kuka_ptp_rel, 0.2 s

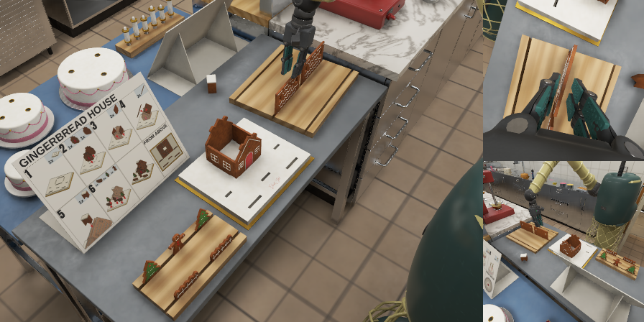R joints 136 13 9 87 -3 -53 75, 832 -228 150, -5 23 -97, 97 24 1, 24. Torso joints 604. Camera 65 692 1082, 48 -44 -76, -68 -73 -1

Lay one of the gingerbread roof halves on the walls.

PTP_REL {A1 -0.23, A2 0.03, A3 -0.01, A4 -0.16, A5 0.00, A6 0.04, A7 -0.08}
